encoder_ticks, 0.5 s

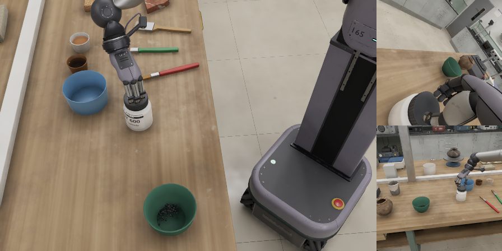R joints 114 54 33 52 -14 -70 -95, 539 -376 122, 0 1 -100, 41 91 1, 31, tips 13 18 105, 17 61 105, 3 61 105, -10 61 102. Torso joints 752. Camera 959 157 865, -46 -39 -80, -65 76 -1
3345,2658,2419,2640,1887,1254,971,31,13,18,105,17,61,105,3,61,105,-10,61,102,752

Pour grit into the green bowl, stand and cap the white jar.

3302,2660,2426,2632,1902,1272,944,31,13,17,105,17,61,105,3,61,105,-10,61,102,752
